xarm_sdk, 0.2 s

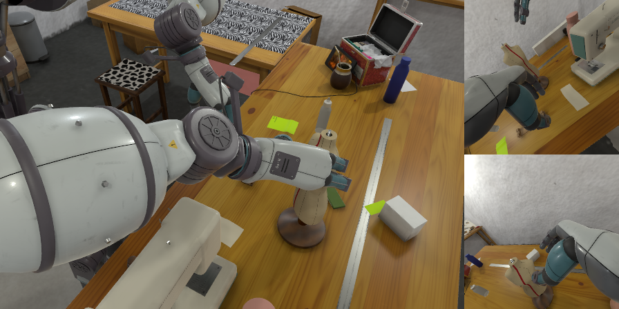R 707 -126 1165, 20 73 -65, 97 -26 0, 64, tips 21 16 153, 30 100 154, 6 100 154. L 462 67 1033, -4 0 -100, -91 40 4, 54, tips 21 -21 153, 33 -95 154, 9 -95 154. Base. Camera 657 -584 1602, -14 70 -70, 97 23 3
right.set_servo_cartesian([706.8, -126.4, 1164.6, 179.6, -49.4, 75.3])
right.set_gripper_position(457)
right.move_thumb(21.2, 16.0, 153.3)
right.move_index(29.6, 100.3, 154.4)
right.move_middle(5.9, 100.5, 154.4)
left.set_servo_cartesian([462.4, 66.9, 1032.6, 177.7, -0.8, -113.7])
left.set_gripper_position(385)
left.move_thumb(21.3, -21.0, 153.1)
left.move_index(33.4, -95.4, 154.4)
left.move_middle(9.0, -95.2, 154.4)
base.move(0.0, 0.0, 0.0)

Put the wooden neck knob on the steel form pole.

right.set_servo_cartesian([707.1, -126.6, 1163.9, 179.6, -49.4, 75.3])
right.set_gripper_position(459)
right.move_thumb(21.3, 15.8, 153.3)
right.move_index(29.6, 100.5, 154.4)
left.set_servo_cartesian([424.2, 39.0, 998.6, 178.1, -1.1, -123.7])
left.set_gripper_position(384)
left.move_thumb(21.6, -21.3, 153.1)
left.move_index(33.4, -95.5, 154.4)
left.move_middle(9.0, -94.8, 154.5)
